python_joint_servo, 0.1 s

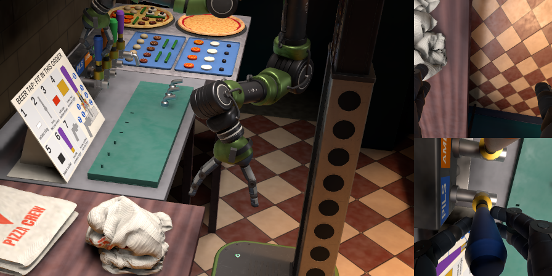R joints -4 28 71 6 -60 168, 697 -173 205, -2 -3 -100, -97 -24 2, 21, tips 0 -21 145, 12 17 147, -12 18 146. L joints 60 -12 115 -36 -110 -66, 183 516 167, 10 17 -98, -100 -1 -10, 126, tips 0 75 145, 12 -74 147, -12 -74 147. Torso joints 812. Base. Camera 107 1697 994, 9 -86 -50, -99 -14 6
right.servo_j([-0.066, 0.483, 1.239, 0.107, -1.054, 2.937])
right.gripper.move(0.021)
right.move_thumb(0.000, -0.021, 0.145)
right.move_index(0.012, 0.017, 0.147)
right.move_middle(-0.012, 0.018, 0.146)
left.servo_j([1.044, -0.217, 2.005, -0.628, -1.926, -1.150])
left.gripper.move(0.126)
left.move_thumb(0.000, 0.075, 0.145)
left.move_index(0.012, -0.074, 0.147)
left.move_middle(-0.012, -0.074, 0.147)
torso.move(0.812)
base.move(0.000, 0.000, 0.000)

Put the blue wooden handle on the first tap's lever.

right.servo_j([-0.040, 0.550, 1.139, 0.332, -1.169, 2.507])
right.gripper.move(0.027)
right.move_thumb(0.000, -0.024, 0.145)
right.move_index(0.012, 0.021, 0.147)
right.move_middle(-0.012, 0.021, 0.146)
